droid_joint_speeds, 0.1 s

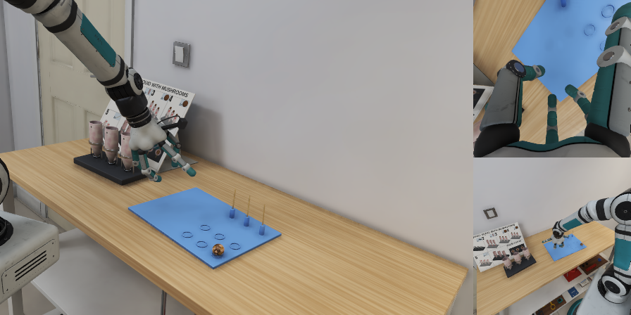R joints 10 3 127 -27 30 -129, 527 -140 952, 32 -29 -90, -70 56 -43, 50, tips 0 -33 147, 111 -36 131, 20 27 146, -19 27 147, -112 -36 130. Torso joints 595. Base. Camera -403 -588 1372, 91 24 -34, 30 -95 11

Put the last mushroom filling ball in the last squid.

[0.47, -0.05, 0.18, -0.05, -0.14, 0.04, 0.68, 0.000, 0.000, 0.000, 0.000, 0.000, 0.000, 0.000, 0.000, 0.000, 0.000, 0.000, 0.000, 0.000, 0.000, 0.000, 0.000, 0.000, 0.000, 0.00]
